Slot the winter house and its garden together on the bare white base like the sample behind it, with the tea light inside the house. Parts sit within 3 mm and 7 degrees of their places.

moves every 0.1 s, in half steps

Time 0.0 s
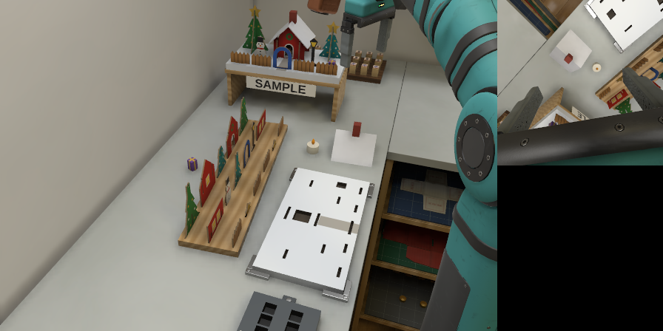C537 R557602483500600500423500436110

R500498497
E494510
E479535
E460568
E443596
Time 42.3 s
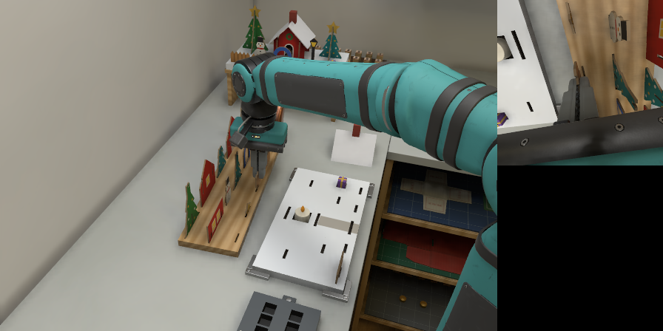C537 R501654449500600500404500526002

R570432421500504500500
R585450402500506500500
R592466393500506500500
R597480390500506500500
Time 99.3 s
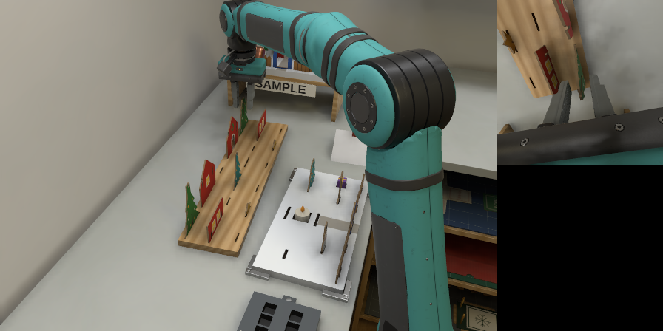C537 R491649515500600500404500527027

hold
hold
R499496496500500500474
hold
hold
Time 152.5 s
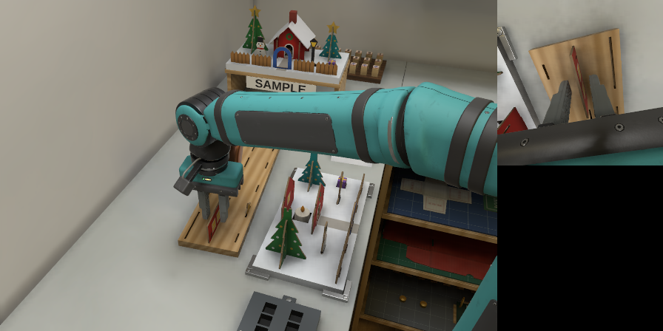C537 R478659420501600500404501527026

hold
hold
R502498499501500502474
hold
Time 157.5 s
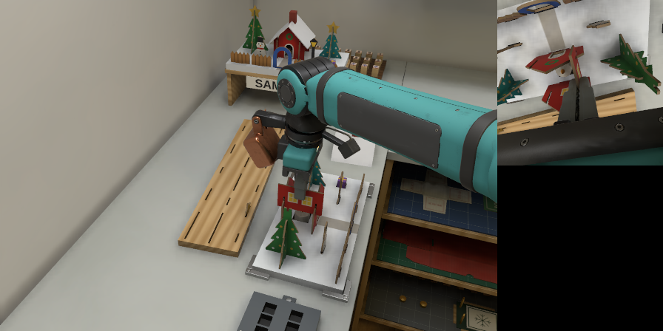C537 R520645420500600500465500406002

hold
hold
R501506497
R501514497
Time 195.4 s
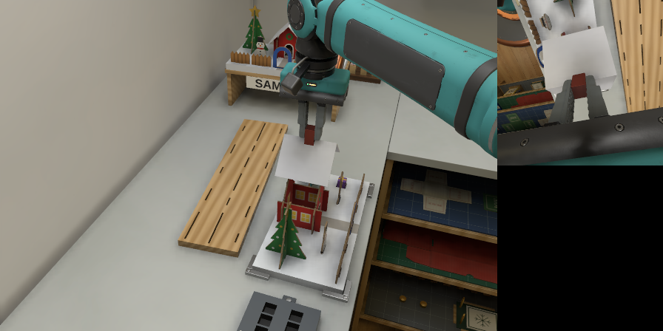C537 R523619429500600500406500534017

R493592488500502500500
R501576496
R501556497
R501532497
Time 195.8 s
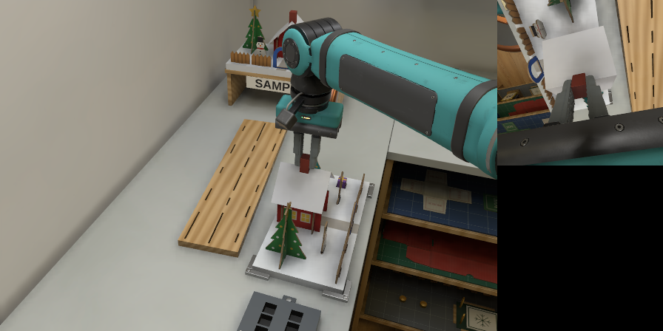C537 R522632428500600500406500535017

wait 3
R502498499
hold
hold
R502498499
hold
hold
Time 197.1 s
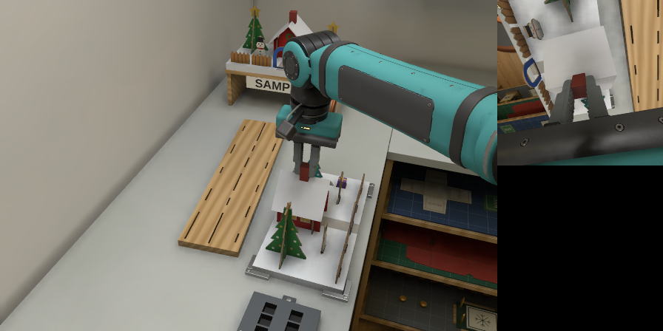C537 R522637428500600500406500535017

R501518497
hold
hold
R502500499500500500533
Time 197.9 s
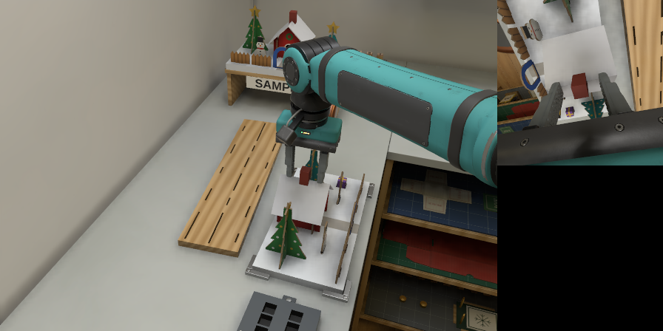C537 R522639428500600500406500535050

R499478498
R499454498
R500420500
R502392499
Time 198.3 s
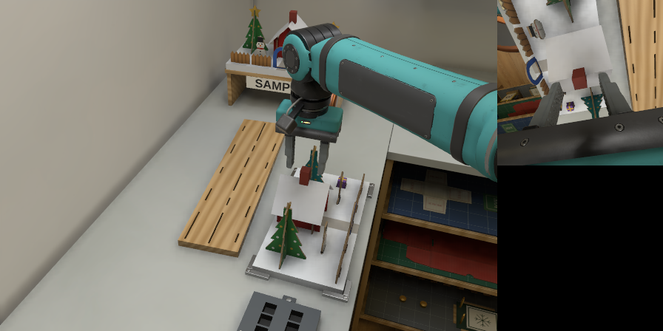C537 R522632428500600500406500535050

R502370499
R501364497
R501382497
R501410497
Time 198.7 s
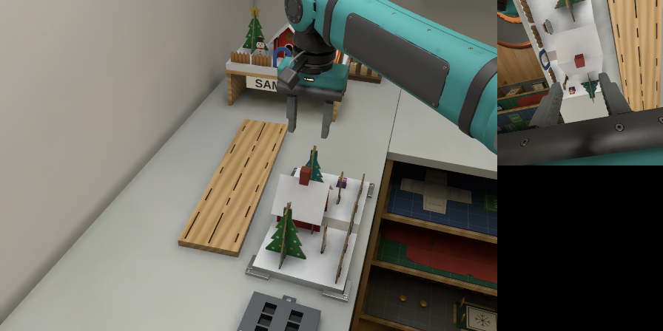C537 R522611428500600500406500535050

R501446497
hold
hold
hold
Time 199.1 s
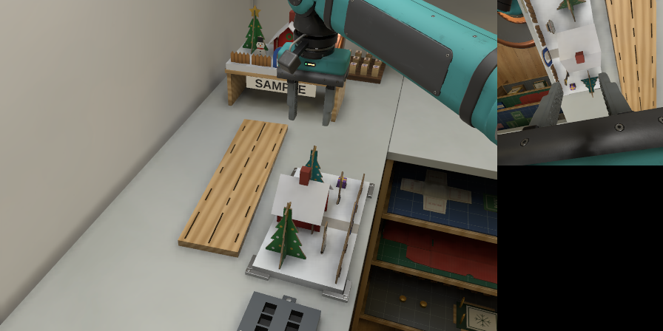C537 R522607428500600500406500535050

R502498499
hold
hold
hold
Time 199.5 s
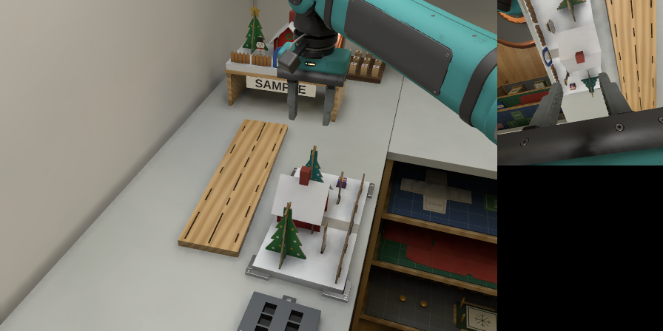C537 R522607428500600500406500535050

hold
hold
hold
hold
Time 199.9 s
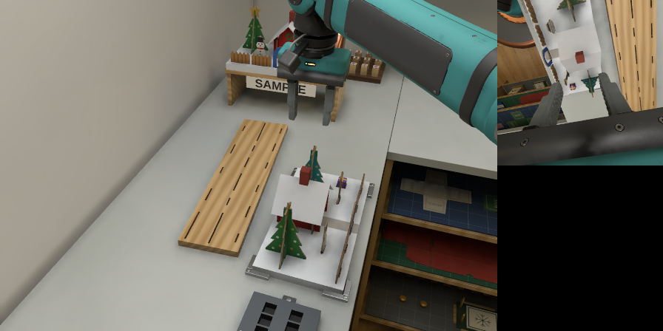C537 R522607428500600500406500535050

done
